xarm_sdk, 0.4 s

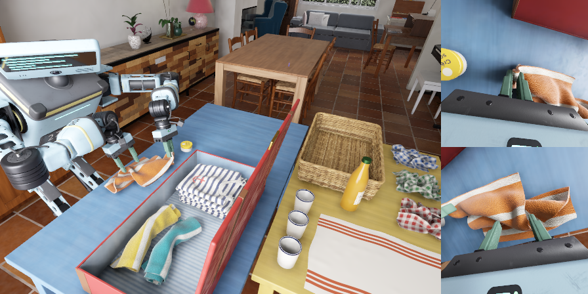R 460 -8 59, 29 13 -95, -16 -97 -18, 59. L 548 151 47, 31 -14 -94, -5 -99 13, 10. Base. Camera 1163 -676 740, -35 77 -54, 90 43 4
right.set_servo_cartesian([460.2, -8.4, 59.0, -169.1, -15.3, -12.0])
right.set_gripper_position(453)
left.set_servo_cartesian([548.4, 150.8, 46.6, 172.1, -18.2, -0.3])
left.set_gripper_position(77)
base.move(0.0, 0.0, 0.0)

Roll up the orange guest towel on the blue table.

right.set_servo_cartesian([503.1, -20.2, 84.7, -175.0, -7.2, -3.5])
left.set_servo_cartesian([548.4, 150.9, 46.6, 172.1, -18.2, -0.3])
left.set_gripper_position(44)
base.move(0.0, -0.1, 0.0)
